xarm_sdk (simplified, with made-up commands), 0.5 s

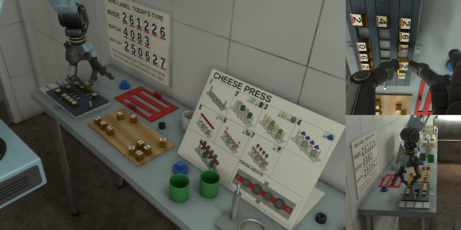R 591 377 72, 5 -1 -100, 100 -1 5, 12, tips 0 -19 175, 30 98 175, 0 17 177, -30 103 174. Camera -25 -728 735, 59 58 -56, 71 -71 1
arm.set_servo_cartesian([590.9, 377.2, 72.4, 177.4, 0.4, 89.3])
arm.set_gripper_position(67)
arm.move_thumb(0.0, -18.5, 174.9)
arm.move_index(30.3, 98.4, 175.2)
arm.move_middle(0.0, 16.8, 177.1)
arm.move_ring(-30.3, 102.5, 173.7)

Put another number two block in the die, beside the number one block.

arm.set_servo_cartesian([590.4, 378.4, 62.7, 177.1, 0.2, 88.2])
arm.set_gripper_position(0)
arm.move_thumb(0.0, 4.6, 163.8)
arm.move_index(30.3, 98.5, 175.2)
arm.move_middle(0.0, -18.8, 157.8)
arm.move_ring(-30.3, 107.5, 170.3)
